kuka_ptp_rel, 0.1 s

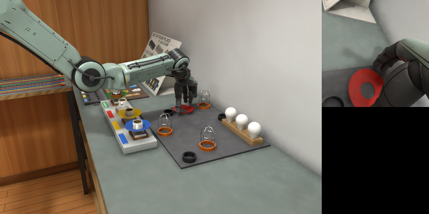R joints -21 35 60 23 -65 -39, 702 332 38, 0 1 -100, 56 83 1, 102, tips 19 -4 149, 31 116 150, 8 117 149, -13 49 80. Torso joints 668. Base. Camera 419 -762 512, 15 91 -39, 98 -17 -3

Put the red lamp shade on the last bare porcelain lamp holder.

PTP_REL {A1 -0.03, A2 0.03, A3 -0.90, A4 0.15, A5 0.81, A6 -0.36}
GRIP(101.6)
SET_index({index_x 0.0, index_y -1.1, index_z 0.0})
SET_middle({middle_x 0.0, middle_y -1.1, middle_z 0.0})
